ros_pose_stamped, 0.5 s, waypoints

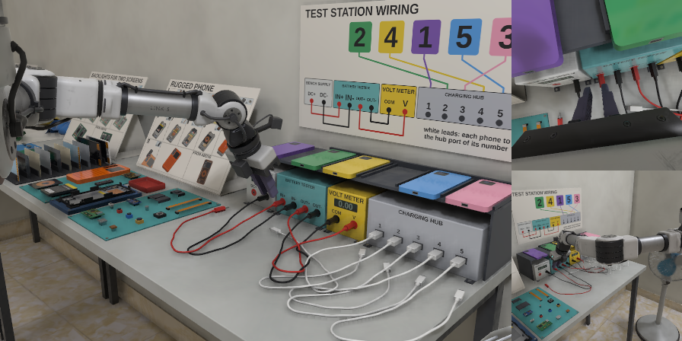R 906 9 67, 48 -15 -86, -29 -96 0, 18. Camera -11 -479 407, 84 47 -27, 49 -87 -1
pose: {position: {x: 0.9064, y: 0.0088, z: 0.0668}, orientation: {x: 0.955, y: -0.143, z: 0.257, w: 0.039}}
gripper: {position: 0.0182}

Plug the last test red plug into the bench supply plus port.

pose: {position: {x: 0.8872, y: 0.1007, z: 0.0716}, orientation: {x: 0.952, y: -0.163, z: 0.257, w: 0.044}}
